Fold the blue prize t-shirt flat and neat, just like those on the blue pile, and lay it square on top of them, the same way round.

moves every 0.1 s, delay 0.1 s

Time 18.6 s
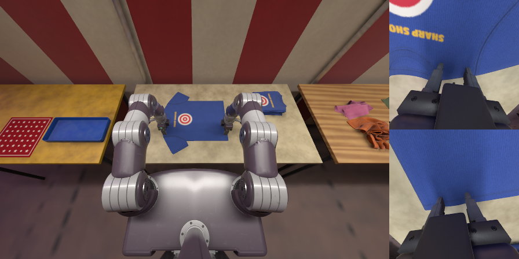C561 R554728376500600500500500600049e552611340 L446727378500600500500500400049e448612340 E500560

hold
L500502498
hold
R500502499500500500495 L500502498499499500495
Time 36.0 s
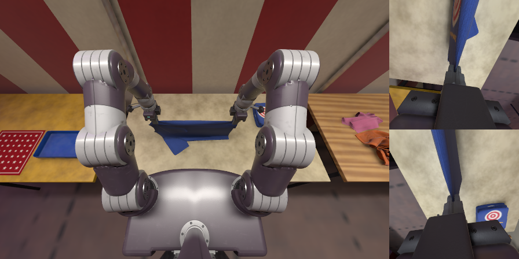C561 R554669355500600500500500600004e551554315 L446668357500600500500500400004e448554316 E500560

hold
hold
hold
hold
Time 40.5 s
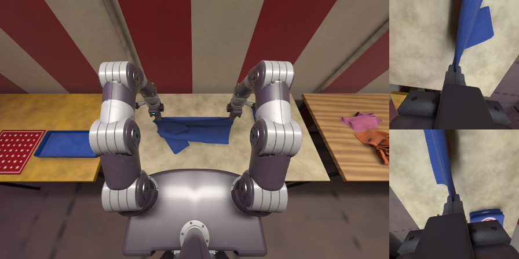C561 R555682370500600500500500600004e552567327 L446681372500600500500500400004e448568327 E500560

R500478486 L500478486
R500479486 L500479487
R500480486 L500480487
R500481486 L500481487
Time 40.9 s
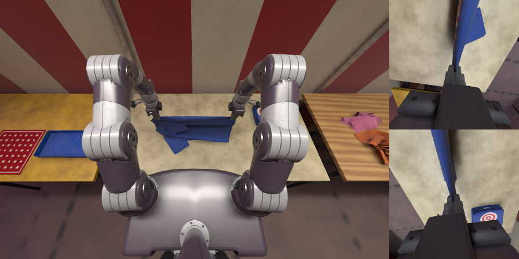C561 R554673365500600500500500600004e551559321 L446672367500600500500500400004e449560322 E500560

R500482487 L500482487
R500484488 L500483487
R500486488 L499485488
R500487489 L499487489
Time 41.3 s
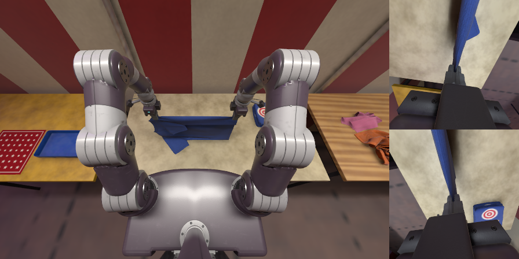C561 R554665360500600500500500600004e551553315 L446664362500600500500500400004e449554316 E500560

R500488491 L500489491
R501490492 L500491493
L500494495
R500498498
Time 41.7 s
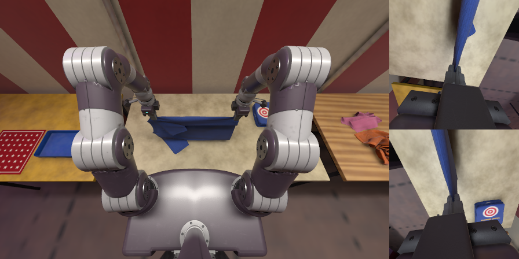C561 R555660356500600500500500600004e551549311 L446659358500600500500500400004e449550312 E500560

hold
R500499499
hold
hold
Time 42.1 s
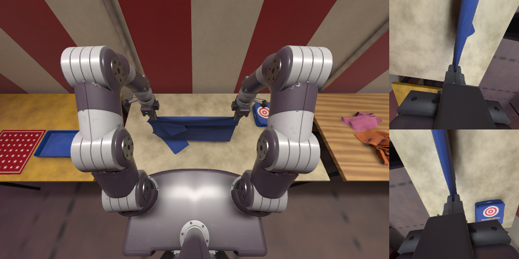C561 R554659356500600500500500600004e551549310 L446659358500600500500500400004e449550311 E500560

hold
hold
hold
R500499497 L500499497 B502500500
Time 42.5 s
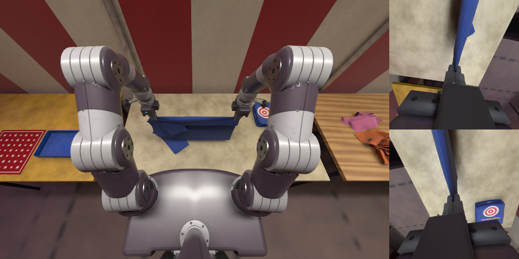C561 R555659356500600500500500600004e551549310 L446659358500600500500500400004e449550311 E500560

R500499495 L500499495 B503500500
R500499494 L500499494 B505500500
R500500493 L500499493 B506500500
R500499491 L500499491 B508500500
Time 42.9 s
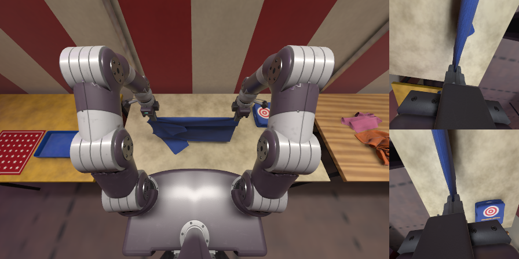C561 R555659354500600500500500600004e551548310 L446659356500600500500500400004e449549311 E500560

R500499490 L500500490 B510500500
R500499488 L500499488 B511500500
R500500487 L500499487 B512500500
R500499486 L500499485 B513500500
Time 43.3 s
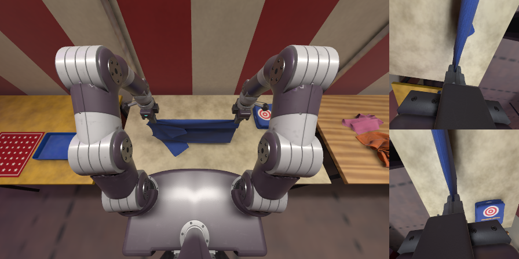C561 R554659351500600500500500600004e551547308 L446659353500600500500500400004e449548309 E500560

R500499484 L499499484 B514500500
R500499483 L499499484 B515500500
R500499483 L500499483 B516500500
R500499483 L500499483 B517500500
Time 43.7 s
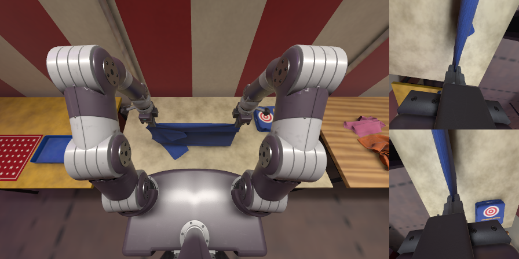C561 R554659345500600500500500600004e551545305 L446659347500600500500500400004e449546306 E500560

R500500483 L500499482 B517500500
R500499481 L500499481 B517500500
R500499481 L500499481 B517500500
R501499481 L500499481 B517500500
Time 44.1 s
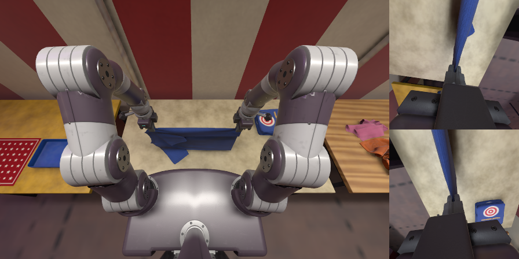C561 R554659337500600500500500600004e551543300 L446659340500600500500500400004e449543301 E500560

R501499482 L500499482 B517500500
R500499483 L499499483 B517500500
R500499483 L499499483 B516500500
R500500483 L500499483 B515500500
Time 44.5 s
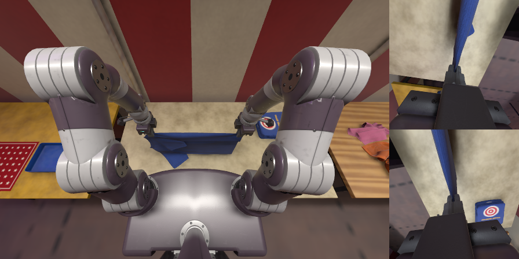C561 R555659331500600500500500600004e551541296 L446659333500600500500500400004e449542297 E500560

R500499484 L500499484 B515500500
R500499484 L500499485 B514500500
R500499487 L500499487 B512500500
R500500488 L500499488 B511500500
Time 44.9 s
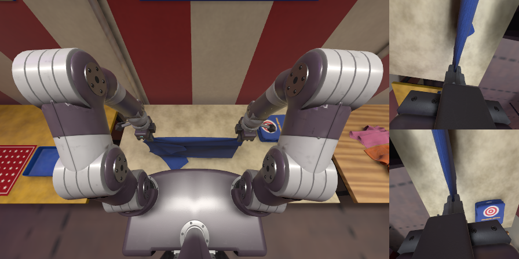C561 R555659324500600500500500600004e551540292 L446659326500600500500500400004e449540294 E500560

R500499488 L500499488 B510500500
R500499490 L500499490 B509500500
R500499492 L500500492 B507500500
R500499494 L500499493 B505500500
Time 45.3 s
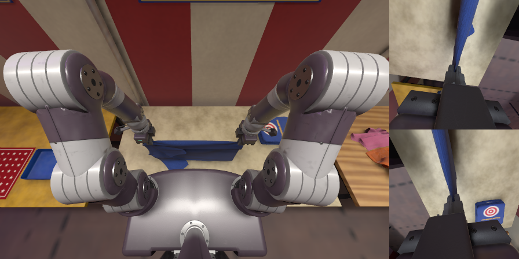C561 R554659320500600500500500600004e550539290 L446659322500600500500500400004e449539291 E500560

R500499496 L500499495 B504500500
R500499496
hold
hold
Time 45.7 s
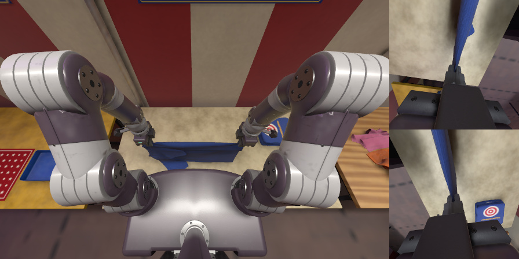C561 R554659319500600500500500600004e550539289 L446659321500600500500500400004e449539290 E500560

hold
R500500504 L500500503
R501502509 L500502509
R501503514 L500503514
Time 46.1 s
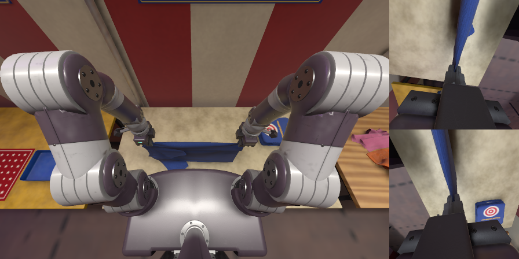C561 R554659319500600500500500600004e550539290 L446659321500600500500500400004e449539291 E500560

R500504516 L499504516
R500506518 L499506517501500500500
R500508518 L500508518
R500510518 L500510518
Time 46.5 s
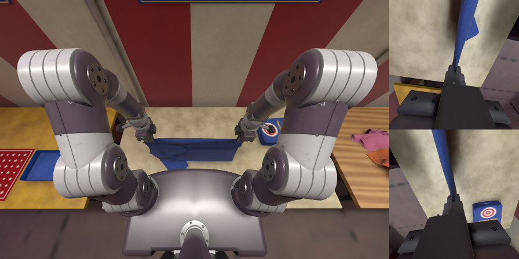C561 R555661326500600500500500600004e551541295 L446661327500600500500500400004e449542296 E500560

R500512519 L500512519
R500514519 L500515519
R500516519 L500516519
R500517519 L500517519
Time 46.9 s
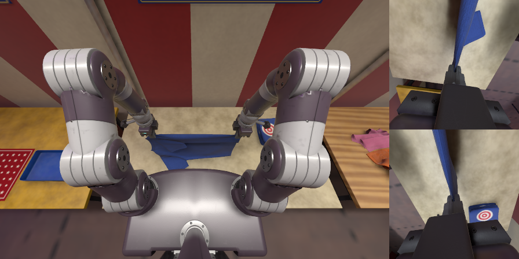C561 R554667334500600499500501600004e551546304 L446666336500600500500500400004e448547305 E500560

R500518519 L500517519
R500517519 L500517518
R500517519 L499517518
R500516518 L499516518
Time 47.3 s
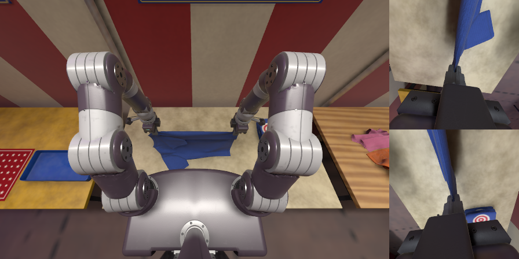C561 R554674341500600499500501600004e552554313 L446673343500600500500500400004e448554313 E500560

R500515517 L500516517
R501514516 L500515516
R501514515 L500514515
R500513513 L500512514
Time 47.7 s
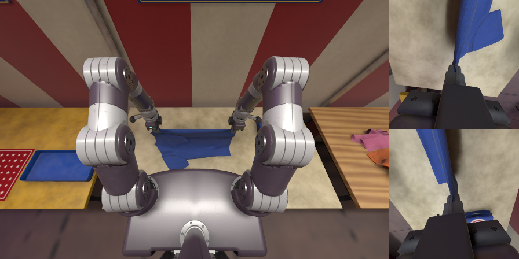C561 R554681349500600499500501600004e552561320 L446680351500600500500500400004e448561320 E500560

R500511512 L500511512
R500509510 L500509509
R500507507 L500507507
R500504503 L500504504
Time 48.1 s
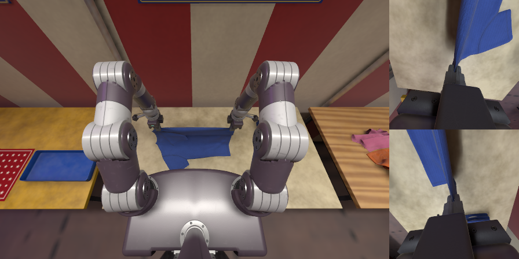C561 R554687355500600500500500600004e552567324 L446686357500600500500500400004e448567325 E500560

hold
hold
hold
hold
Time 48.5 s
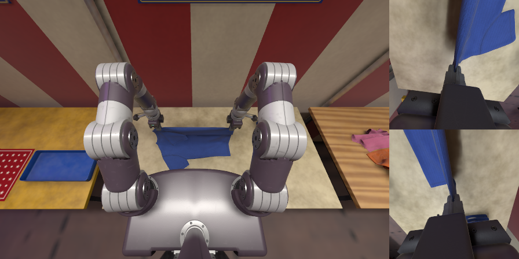C561 R554688356500600500500500600004e552568325 L446687358500600500500500400004e448568326 E500560

hold
hold
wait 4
R500502503 L500502501
R500506507 L500506504
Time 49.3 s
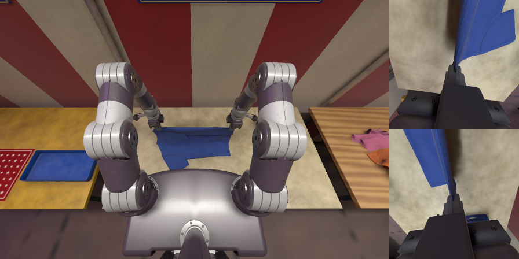C561 R554688356500600500500500600004e552568325 L446688359500600500500500400004e448568326 E500560

R500509509 L500509508
R501510511 L500510511
R501512513 L500512513
R500513514 L500513514
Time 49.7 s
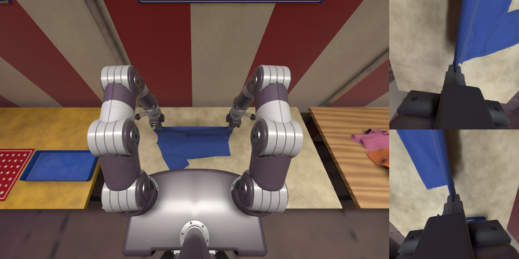C561 R555692361500600500500500600004e552572328 L446692362500600500500500400004e448573328 E500560

R500514515 L500515515
R500515516 L499516516
R500517517 L499517517
R500518518 L500517518
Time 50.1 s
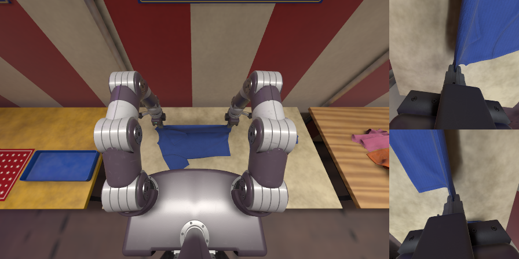C561 R555698367500600499500501600004e552580332 L446698368500600500500500400004e448580332 E500560

R500518518 L500518518
R500518518 L500518519
R500518519 L500518518
R500518518 L500518518
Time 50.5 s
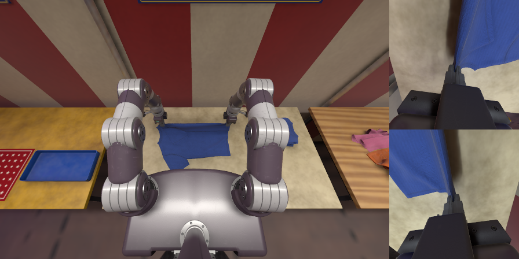C561 R555707376500600499500501600004e552590336 L446707377500600500500500400004e448591336 E500560

R500518518 L500519517
R500519517 L500519517
R500518517 L499518517
R500516516 L499517517
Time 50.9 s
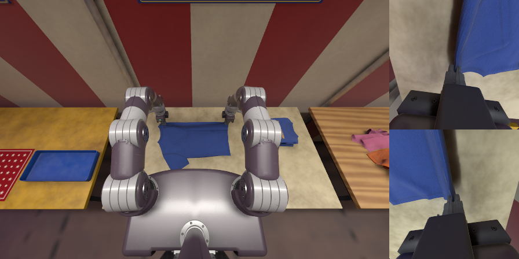C561 R555715383500600499500501600004e552602339 L446715385500600500500500400004e448603339 E500560

R500515515 L500515516
R500514514 L500514515
R500512514 L500512513
R500510513 L500511512
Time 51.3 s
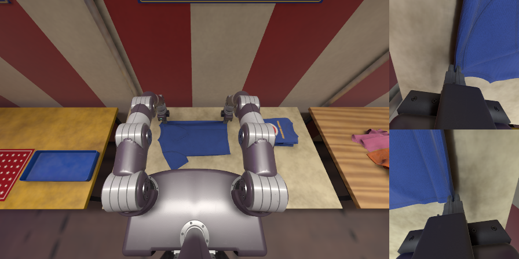C561 R554722390500600499500501600004e552615340 L446722392500600500500500400004e448616340 E500560

R500509510 L500509511
R500507508 L500507508
hold
L500500500
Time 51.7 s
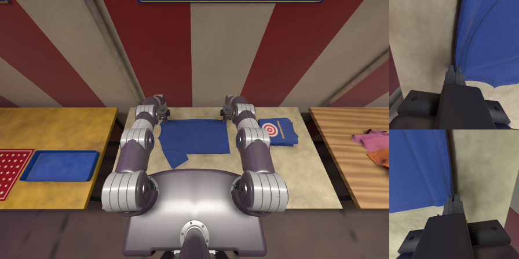C561 R554726395500600500500500600004e551626339 L446725396500600500500500400004e448628339 E500560

hold
hold
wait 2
L500498497
R501499498
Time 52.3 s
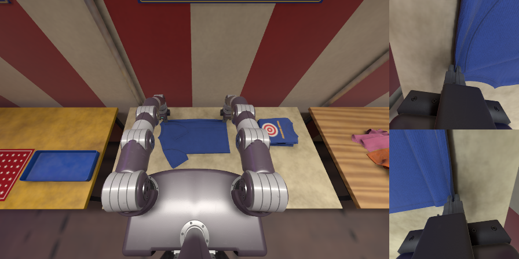C561 R554726395500600500500500600004e551627339 L446726396500600500500500400004e449629339 E500560

hold
hold
hold
R500498500500500500511 L500498498500500500511
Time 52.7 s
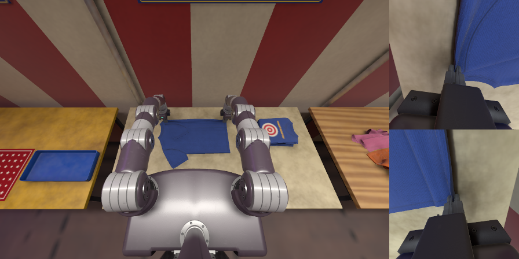C561 R555726395500600500500500600004e551627339 L446725396500600500500500400004e448628339 E500560

R500497501500500500526 L500498499500500500526
R500497502 L500497500
R500496502500500500512 L500496501500500500512
R500495501 L500495501
